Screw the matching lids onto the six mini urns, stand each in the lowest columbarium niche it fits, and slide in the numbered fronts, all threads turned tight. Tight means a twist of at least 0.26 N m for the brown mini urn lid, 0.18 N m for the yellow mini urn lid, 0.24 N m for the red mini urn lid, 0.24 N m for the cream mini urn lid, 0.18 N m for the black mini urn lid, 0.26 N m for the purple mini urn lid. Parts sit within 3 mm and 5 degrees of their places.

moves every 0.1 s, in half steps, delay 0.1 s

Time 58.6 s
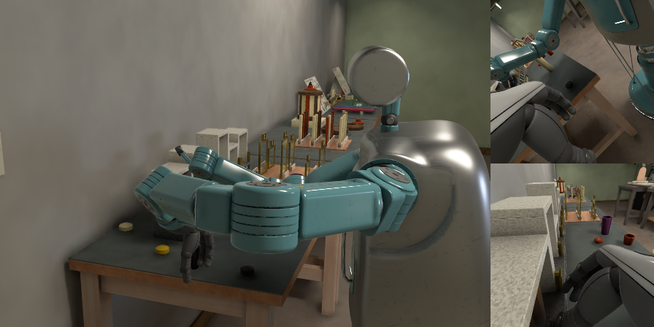C515 R466623632448575541566504575029t510504625i521550623m505545616e541613596 L480618492500600501461500408061t515492624i521415625m504416625e512562416

Rt499495500
Rt499493499
Rt499492498
hold
Rt507493498i500502501m500504503
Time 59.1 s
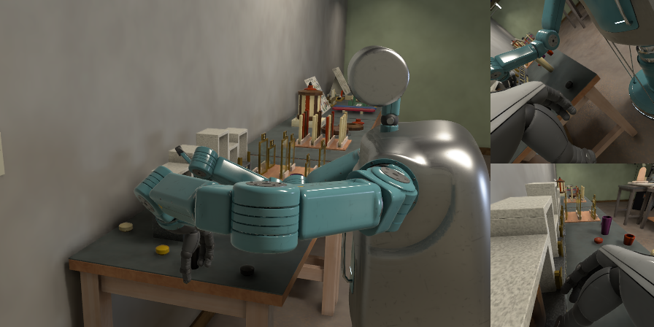C515 R466623632448575541566504575037t509495625i521550623m505545616e541613596 L480618492500600501461500408061t515492624i521415625m504416625e512562416

Rt507495499
Rt507496499i500502501m499504503
Rt506498500i500502501m499502502
Rm499502502
Ri500502501m500502502
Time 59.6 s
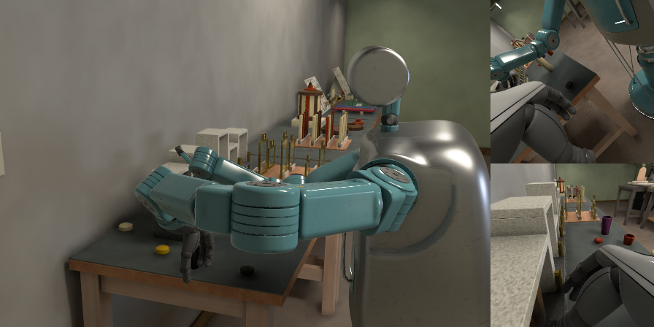C515 R466623632448575541566504575049t518487623i521553624m504549620e541613596 L480618492500600501461500408061t515492624i521415625m504416625e512562416

Rm500502502
Rm500501502
Rm500501502
hold
Rm500501501
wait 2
R492504503500500497500
R486510505498498494500e489482506
